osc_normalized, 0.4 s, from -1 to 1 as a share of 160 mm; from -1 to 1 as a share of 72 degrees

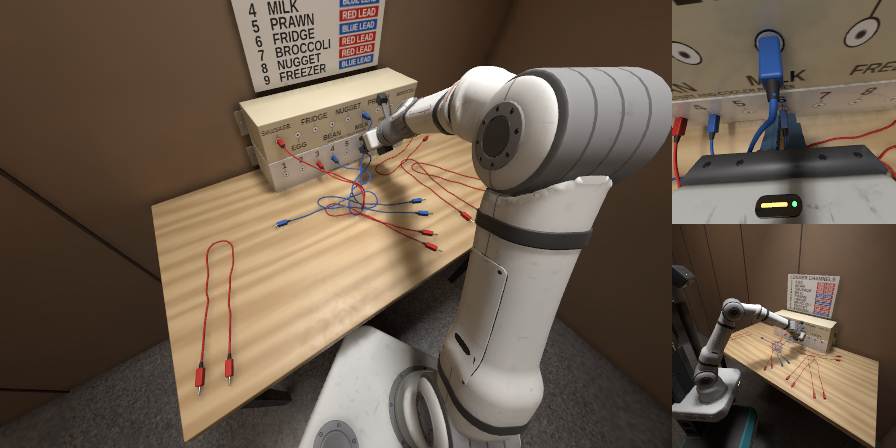R 618 379 69, 37 58 -73, 84 -55 -1, 11. Base. Head 26 52. Camera -9 181 491, 56 27 -78, 43 -90 0

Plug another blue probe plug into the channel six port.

[0.015, 0.021, 0.000, 0.000, 0.000, 0.000, 1.00, 0.000, 0.000, 0.000, 0.000, 0.000]
